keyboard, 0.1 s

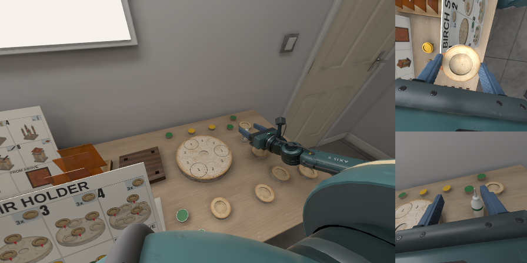R 226 422 497, -38 24 89, 92 1 39, 70. L -498 201 11, 15 98 9, 25 5 -97, 69. Base. Head -21 42. Camera 542, 0 66 75, 100 0 0

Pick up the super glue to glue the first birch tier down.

R> d6 f17 s1 L> x14
